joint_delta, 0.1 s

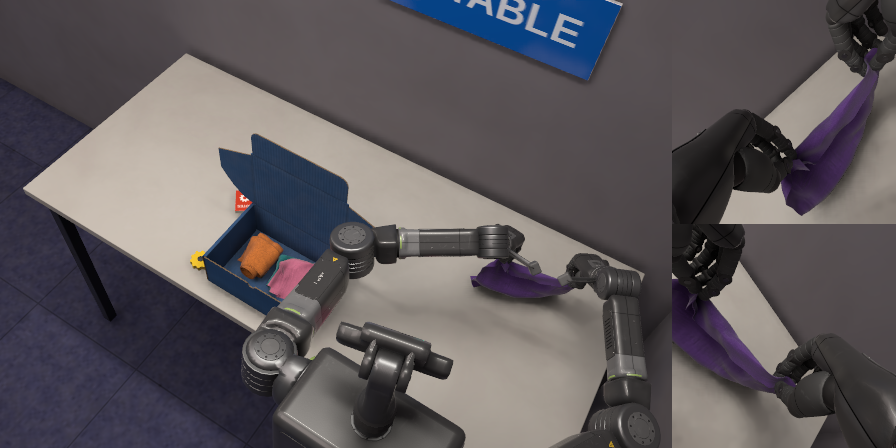R joints 78 33 -66 64 74 -58 -3, 673 -198 947, 5 3 -100, 87 49 6, 0, tips 16 49 121, 24 58 125, 5 56 125, -12 52 122, -28 54 109. L joints 84 7 -80 66 46 -70 56, 642 -31 947, 5 0 -100, -99 11 -5, 0, tips 16 -50 121, 24 -57 125, 3 -55 125, -13 -51 122, -27 -53 109. Torso joints 283. Base. Camera -364 -123 2297, 51 29 -81, 54 -84 4

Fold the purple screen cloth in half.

R519502505516489482533500t503522488i496482493m500492497r500500500l500500500 L518508516501519495467500t503478488i496518492m501507496r500500500l500500500 B500500500
